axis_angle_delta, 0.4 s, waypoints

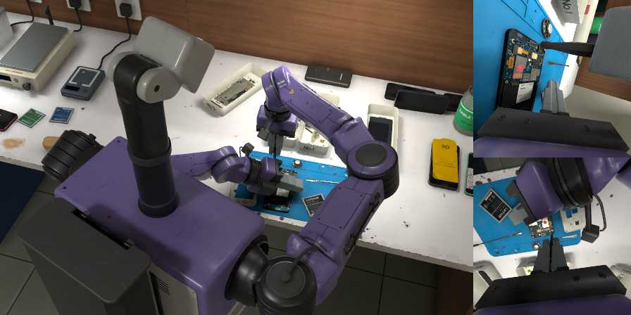R 507 45 94, 0 0 -100, -37 93 0, 7. L 481 -43 33, 57 -67 -47, 24 -41 88, 0. Base. Camera -346 -445 1165, 54 39 -75, 58 -81 0

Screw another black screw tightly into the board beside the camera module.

right position: 0.0 0.0 -0.2; rotation: 0.00 0.00 -1.00 43.3; gripper: 0.0
left position: 0.0 0.0 0.0; gripper: 0.0
base: 0.0 0.0 0.0
